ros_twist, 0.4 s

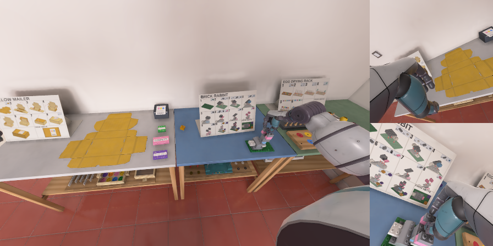R 522 -683 149, 2 1 -100, 93 -36 1, 11, tips 21 36 153, 23 80 154, 9 55 81. L 589 478 394, 1 0 -100, -100 0 -1, 36, tips 21 -30 154, 30 -86 154, 5 -87 154. Base. Camera 169 -27 711, 69 -23 -69, -32 -95 0

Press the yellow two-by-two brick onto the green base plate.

right_twist: {linear: {x: 0.004, y: 0.012, z: 0.047}, angular: {x: 0.00, y: 0.00, z: -0.04}}
right_gripper: {position: 0.012}
right_thumb: {thumb_x: 0.000, thumb_y: 0.001, thumb_z: 0.003}
right_index: {index_x: -0.001, index_y: -0.004, index_z: 0.002}
right_middle: {middle_x: 0.000, middle_y: -0.001, middle_z: 0.017}
left_twist: {linear: {x: 0.000, y: 0.000, z: 0.000}, angular: {x: 0.00, y: 0.00, z: 0.00}}
left_gripper: {position: 0.036}
left_thumb: {thumb_x: 0.000, thumb_y: 0.000, thumb_z: 0.000}
left_index: {index_x: 0.000, index_y: 0.000, index_z: 0.000}
left_middle: {middle_x: 0.000, middle_y: 0.000, middle_z: 0.000}
cmd_vel: {linear: {x: 0.000, y: 0.000}, angular: {z: 0.000}}
